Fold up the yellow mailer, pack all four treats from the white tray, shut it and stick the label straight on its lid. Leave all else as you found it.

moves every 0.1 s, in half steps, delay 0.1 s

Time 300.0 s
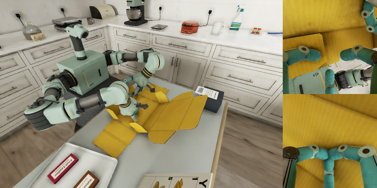C540 R489635367524592532437540433000t500490632i507501630m494501630e408591329 L480622395437577486510490401039t500528632i523487632m476486633e514597470

L543454506514458505500
Ri501501501 L544452504515456506500
L544452504515456506500
L543448509514460505500
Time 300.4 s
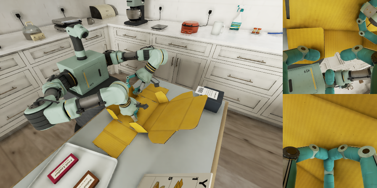C540 R489635367524592532437540433000t500490632i507501630m494501630e408591329 L486615395439576478531498405040t500528632i524486633m476486633e514593474

L542446513512464504500
L536450521508476503500
L530460527506488499500
L540476544504498491500
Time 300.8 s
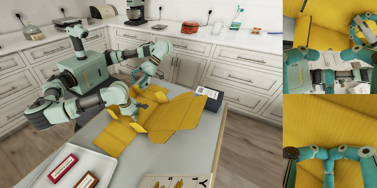C540 R489635367524592532437540433000t500490632i507501630m494501630e408591329 L493606397443577471550505414040t500528632i524486633m476486633e514588477

L554490561506502482500
L573504580507502473500
L582516589511504468500
L588522593513504465500
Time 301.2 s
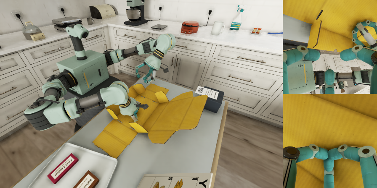C540 R489635367524592532437540433000t500490632i507501630m494501630e408591329 L502604406449582473552504414040t500528632i524486633m476486633e514583484

L588526593514504463500
L585536591514504461500
L577550585515504459500
L556576563515504459500
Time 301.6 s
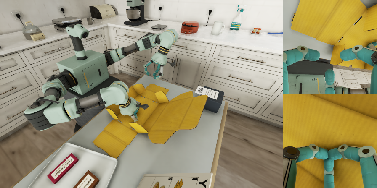C540 R489635367524592532437540433000t500490632i507501630m494501630e408591329 L517608421467592480550499414040t500528632i524486633m476486633e513578495

L535596540515504462500
L516598519513504468500
L506582509510504475500
L502550504
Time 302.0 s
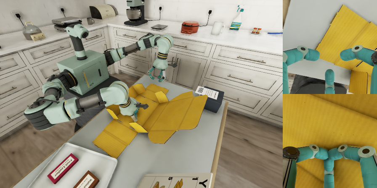C540 R489635367524592532437540433000t500490632i507501630m494501630e408591329 L525623430488599489548496412040t500528632i524486633m476486633e515581503

hold
hold
hold
hold
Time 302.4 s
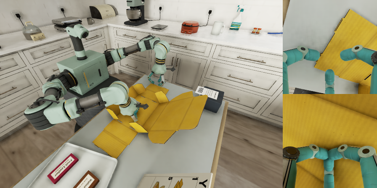C540 R489635367524592532437540433000t500490632i507501630m494501630e408591329 L526629431494599491546495412040t500528632i524486633m476486633e516584504

R501528506 L497512500
R501532506 L497528500
L497538500
L498538499500498500500
L495526494
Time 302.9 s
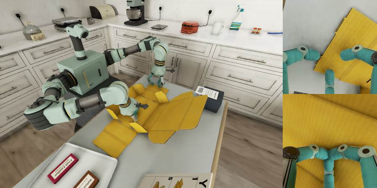C540 R489635367524592532437540433000t500490632i507501630m494501630e408591329 L525633431494599491546495412040t500528632i524486633m476486633e516586504

L492514487
L490504483
L488504482
L492504487
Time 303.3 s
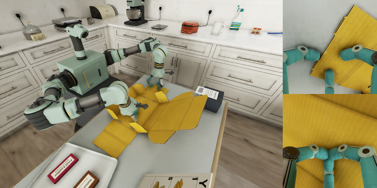C540 R489635367524592532437540433000t500490632i507501630m494501630e408591329 L524636429495599491547495412040t500528632i524486632m477486632e517588503

Lm498500501
Li499501501
hold
Lm498500501
Li498501502
L500500497494500505500i497502502
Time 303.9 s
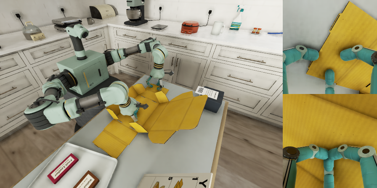C540 R489635367524592532437540433000t500490632i507501630m494501630e408591329 L523636428495599491547495412041t500528632i526485632m476486632e517588502

L498496499486500509500m499500501
L500492500481500513500
L500490500478502514500i496502500m501500499
L498488499481502513500m501500499
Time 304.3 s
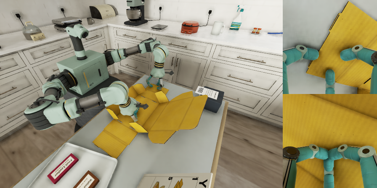C540 R489635367524592532437540433000t500490632i507501630m494501630e408591329 L523635428491599486547491412043t500528632i526485634m475486633e517589504

L500486497482500512500
L500484497486500509500i495503498
L500484497487500508500i494504497
L498482496494500505500
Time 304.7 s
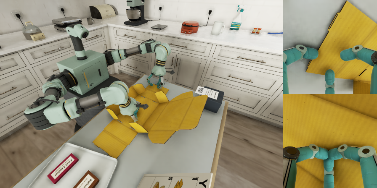C540 R489635367524592532437540433000t500490632i507501630m494501630e408591329 L523633428485596476548486413043t500528632i527484635m476486632e518593508

L496480495500500500500i493505496
L493478493508500496500i493505496
L493478490513502492500
L494478488517502490500i492505495
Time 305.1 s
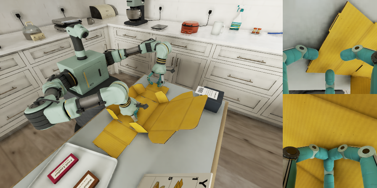C540 R489635367524592532437540433000t500490632i507501630m494501630e408591329 L523630428484595475548485414042t500528632i526485634m476486632e518592509

L492478487518502488500
L491478486519500487500
L487478483519500487500i492505496
L487478481518500488500
